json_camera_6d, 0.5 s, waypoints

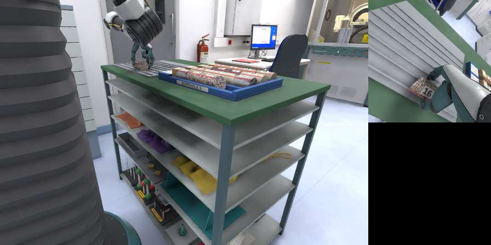R -219 -298 994, -19 94 27, 78 -3 63, 59, tips 15 12 124, 24 81 125, 7 91 126, -10 40 66, -22 39 59. Base. Camera 1060, 1 -91 -41
{"arm": {"position": [-0.219, -0.298, 0.994], "rotation": [-0.600, -0.330, 0.729, 0.778, -0.029, 0.627], "gripper": 0.059, "thumb": [0.015, 0.012, 0.124], "index": [0.024, 0.081, 0.125], "middle": [0.007, 0.091, 0.126], "ring": [-0.010, 0.040, 0.066], "little": [-0.022, 0.039, 0.059]}, "base": [0.000, 0.000, 0.000]}

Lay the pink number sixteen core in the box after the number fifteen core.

{"arm": {"position": [-0.221, -0.295, 0.992], "rotation": [-0.599, -0.329, 0.730, 0.792, -0.380, 0.479], "gripper": 0.055, "thumb": [0.015, 0.012, 0.124], "index": [0.024, 0.082, 0.126], "middle": [0.007, 0.082, 0.125], "ring": [-0.010, 0.040, 0.066], "little": [-0.021, 0.039, 0.059]}, "base": [0.000, 0.000, 0.000]}
